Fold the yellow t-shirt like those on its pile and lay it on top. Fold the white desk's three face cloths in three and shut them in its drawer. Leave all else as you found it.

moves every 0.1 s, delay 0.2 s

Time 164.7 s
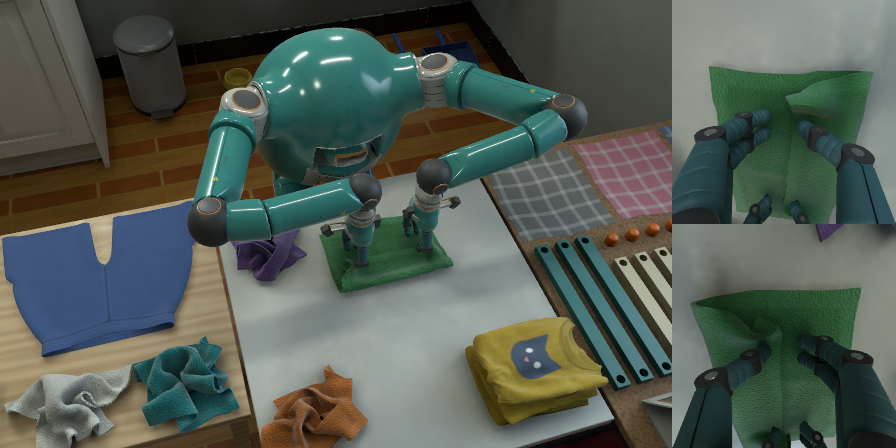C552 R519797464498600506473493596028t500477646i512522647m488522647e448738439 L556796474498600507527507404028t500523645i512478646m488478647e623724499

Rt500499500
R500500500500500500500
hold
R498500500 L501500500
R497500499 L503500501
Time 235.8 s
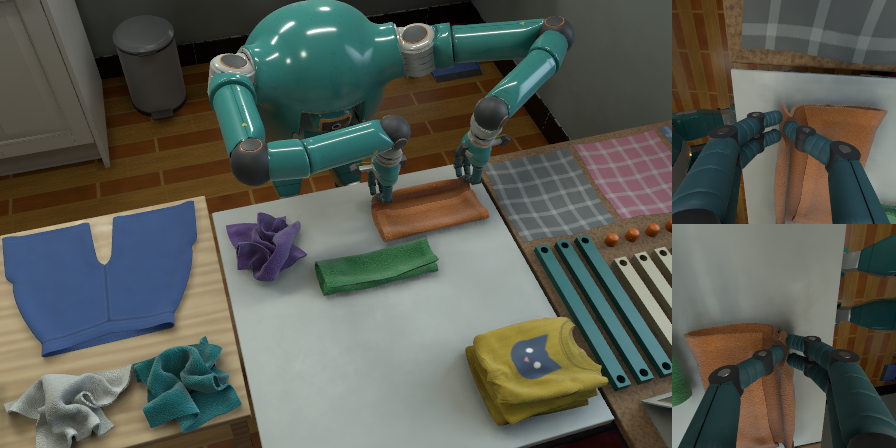C552 R535791503496599515473484595000t500493643i512510645m488510645e465734474 L589791519496599515527516405000t500507643i512490645m488490645e635727570

R504495486508500502500 L504495486508500502500m500508497
R503498487508500502500 L504497486508500502500
R503500488508500502500 L503500487508500502500
R503501488508500502500t500508497e507504501 L503502488508500501500
R503502488508500502500 L503502489508500501500
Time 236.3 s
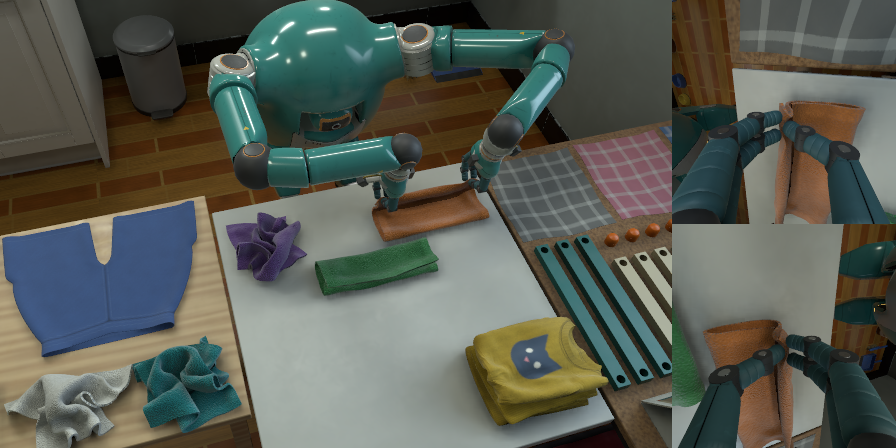C552 R537788496491595530474468591000t500492643i512510646m488510646e468737474 L591788512491595530526532409000t500507643i512490645m488490646e633729559

R503503488508500502500i500491497 L503503489508500502500
R503503489508500502500m500492497 L503504488508500502500
R503503489508500502500 L502504489508500502500e491503481
R504505489508500502500t500509496i500490496 L503505489508500502500
R503507489508500502500 L503507489508500502500
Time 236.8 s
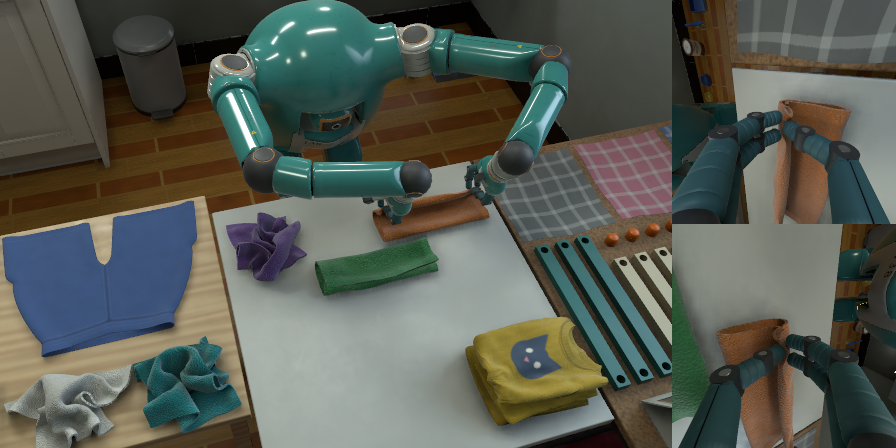C552 R539789491487589543476455586000t500493644i512510646m488510646e471740475 L593789507488589544525545414000t500507643i512490645m488490646e630732550

R503508490507500502500 L502508490507500501500
R502508491506500501500 L502508492506500501500
R501506494504500501500 L501506494504500501500
R501504496503500501500 L501504496503500501500
L501502498
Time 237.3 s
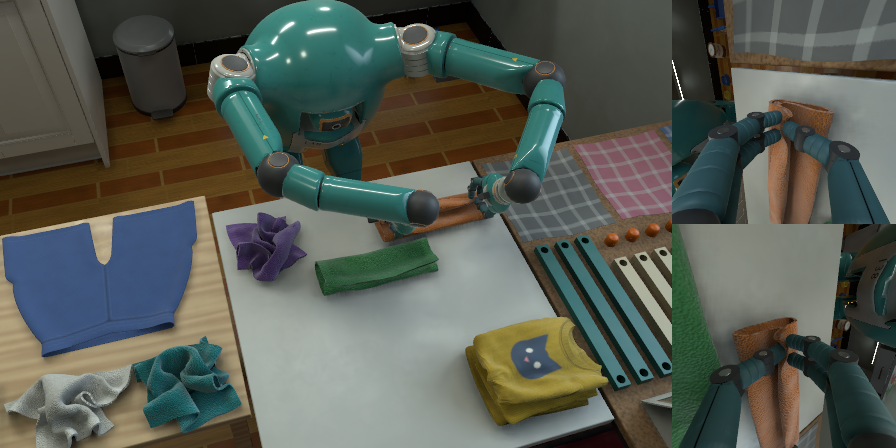C552 R540793486484582556478442578000t500493643i512510646m488510646e479746477 L594793501484582555523558422000t500507643i512490645m488490646e625736540

R500501500
hold
hold
R501499499499500499500t500508496 L500499499499500500500
R501497498497500499500t500503498i500495498m500496498 L500497498498500499500t500498499i500503499m500503498
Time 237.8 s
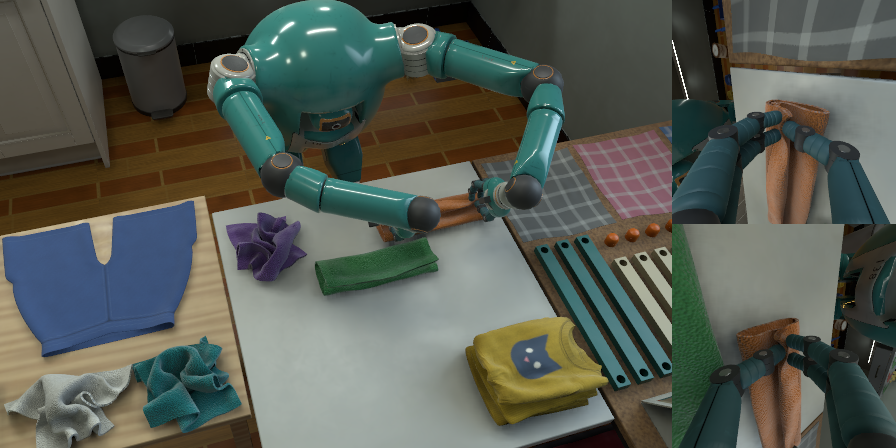C552 R540794485483581557478441578000t500493643i512510646m488510646e479747478 L595793501484581556523559422000t500507643i512490645m488490646e624736539

R501496498496500499500t500493501i500504500m500504500 L501496497497500499500t500507502i500495501m500495500
R500496498497500499500t500492502 L501496498496500499500t500510503i500494501m500494501
R500496497496500499500t500483502i500514500m500514501 L500497498496500499500t500519503i500485501m500485501
R500496498495500499500t500480501i500519500m500518500 L500496498495500499500t500520502i500482501m500482501
R501496499494500498500i500515500m500515500 L501496498494500499500t500514500i500486500m500486500
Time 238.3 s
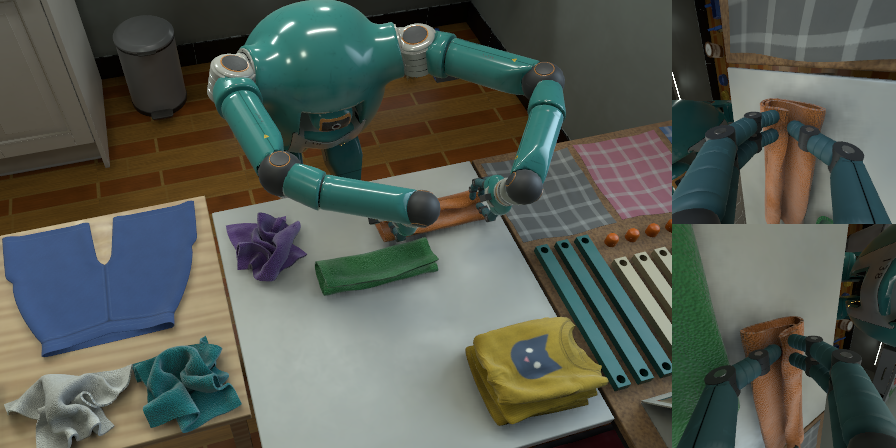C552 R541792484485584551477446581015t500484645i512515646m488516646e478745477 L595792500485584552524554419017t500518645i512483646m488483646e625735540

R501496499493500498500e494491498 L501496499493500499500
R500496499493500498500e493489498 L500496499493500498500
R500496499493500498500 L500496499493500498500
R500496499493500498500 L500496499492500498500
R500497499493500498500 L501496499492500498500
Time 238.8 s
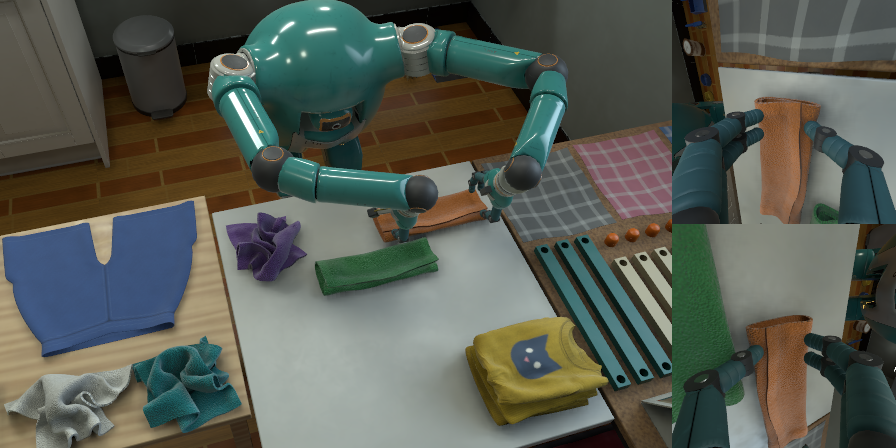C552 R541790483488590542475457587045t500468645i512530646m488530646e475741476 L595790499488590542525544413044t500531645i512470646m488469646e627732544

R500496499492500498500 L500495499493500498500
R500496499492500498500 L500495499493500498500
R500496499493501498500 L500496500493500499500
R500496500494500499500 L500496500493500499500
R500497500496500499500
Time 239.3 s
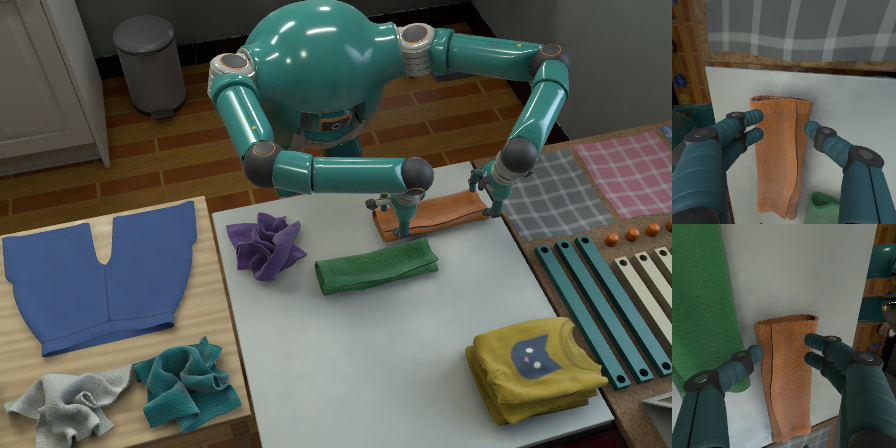C552 R541788482493596527474472592045t500468645i512530646m488530646e471736475 L595787498492596527527528408045t500531645i512469646m488469646e629730550

hold
L500501500500500500500
hold
R499499500t500496500i500505500m500505500 L500499500499500500500t500504500i500496500m500496500
R495496499498500500500t500490500i500511500m500511500 L496496499498500499500
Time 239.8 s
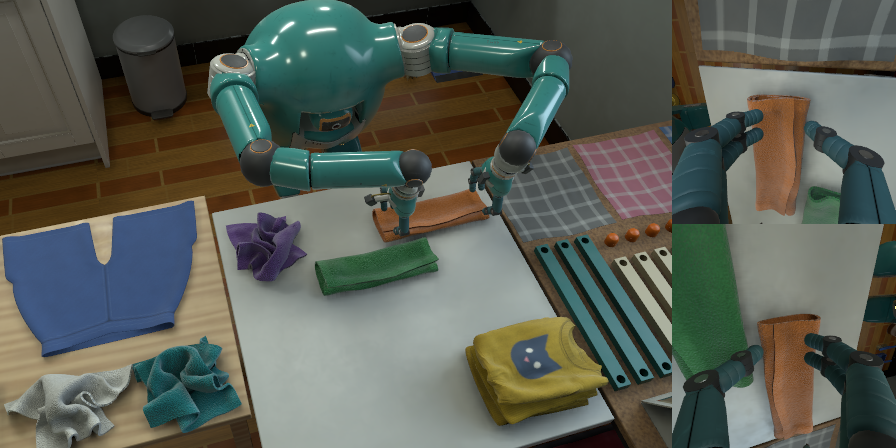C552 R541787482494597524473476593045t500468645i512530646m488530646e470735475 L596787498493597524527525407045t500531645i512469646m488469646e630729552

R490490498495500499500 L491492498496500499500
R484483496493500498500m500506500e481484498 L484487496493500498500
R478478494491500498500e474479499 L479483495491500497500
R473476494489500498500 L474481495489500497500e495489497
R469475494488500498500 L471481495488500497500
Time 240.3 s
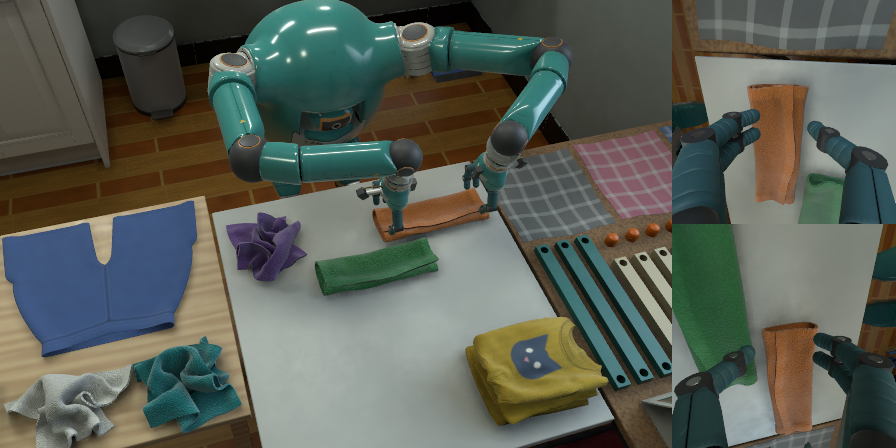C552 R534780480497599513473486595065t500459645i512541646m488540646e462729474 L589781496496599514527514405052t500535645i512466646m488466646e629727551

R467475494488500497500 L468481494487500497500
R466483494489500498500 L466487494488500498500
R467487494492500499500 L466490493492500499500
R467491494 L466493493497500501500
R466493494500500502500 L465494493500500503500
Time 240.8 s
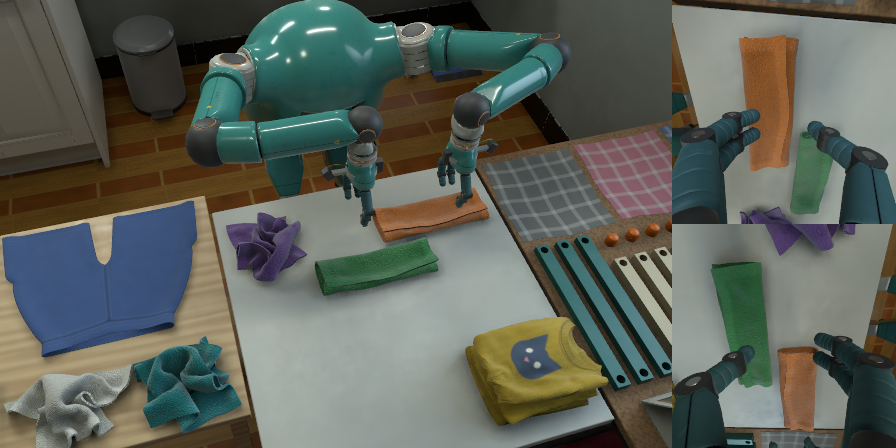C552 R517769476502600493473507596065t500458645i512541646m488540646e442720475 L572773491502600493528492404052t500535645i512466646m488466646e625721546

R465493494 L464495492501500503500e481493478
R465494494501500502500 L463496493501500503500
R464495495502500503500e470498509 L462496494501501503500
R464495495 L461496493501501503500
R464495495501500502500 L461496493500500503500
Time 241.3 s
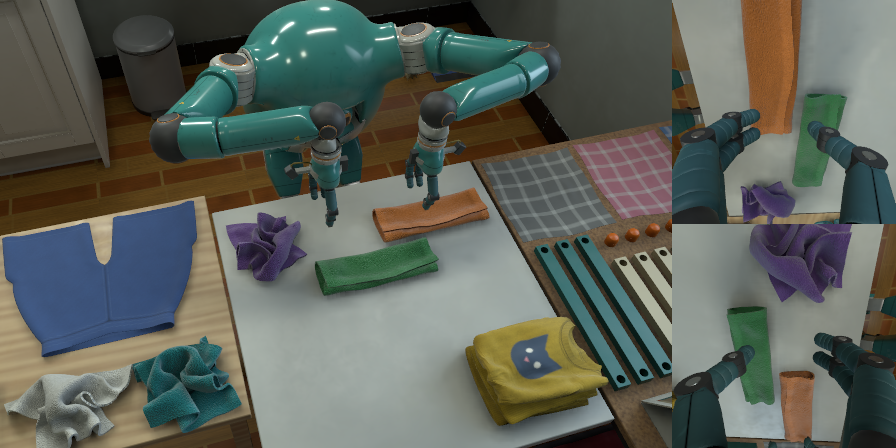C552 R497766472498600494473506596065t500458645i512541646m488540646e425720478 L552770487497600493527495404052t500535645i512466646m488466646e614719533

R463496496501500503500 L460497493500500503500
R463497497502500503500 L458498493501500504500
R463497496 L458498494501500504500
R463498496501500502500e472500517 L458498494501500503500
R465498498501500502500e475499517 L460499495501500503500
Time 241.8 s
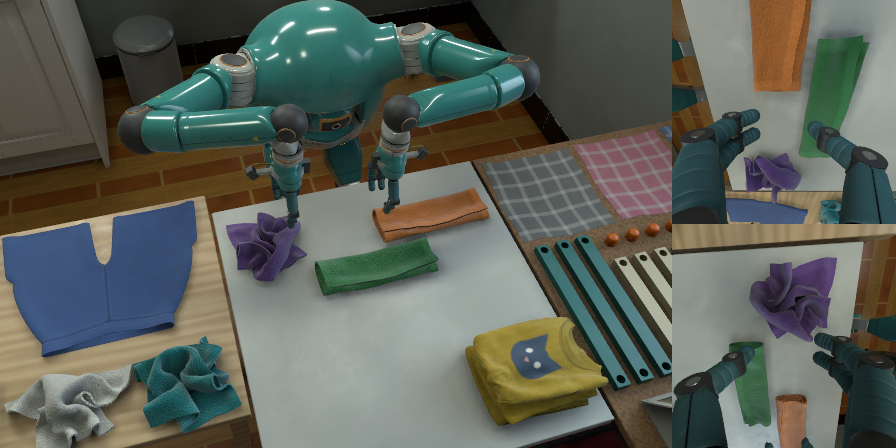C552 R479764469495600496472503596065t500458645i512541646m488540646e412721483 L532769482491599495528497404052t500535645i512466646m488466646e602718523

R470499499501500502500e479500515 L465499496
R478500499 L474500496500500502500
R485500499501500501500 L482500497
R493500499 L491500499500500501500
hold
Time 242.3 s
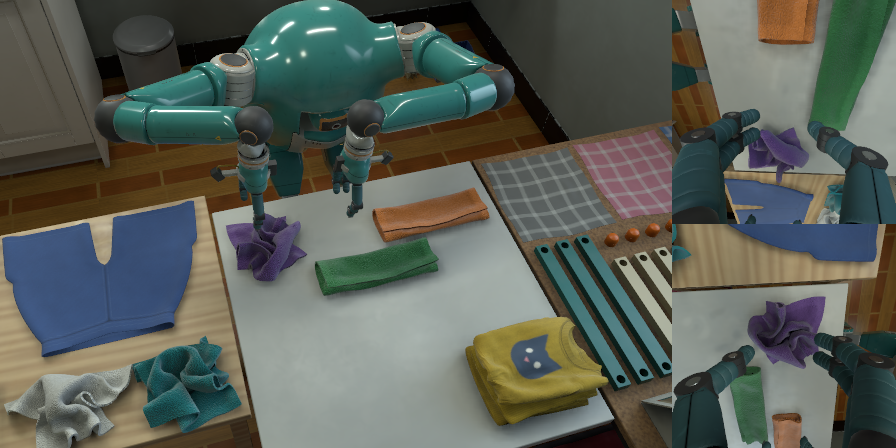C552 R463763467492600497472501596065t500458645i512541646m488540646e399721491 L513768479488599496527500404052t500535645i512466646m488466646e588718514

R500500500
hold
Rt500504500i500496500m500496500 Lt500496500i500504500m500504500
R499500501500502500500t500512500i500488500m500488500 L500500500500501500500t500495500i500505500m500505500
R498500502500505500500t500512500i500488500m500488500 L501500501500502500500
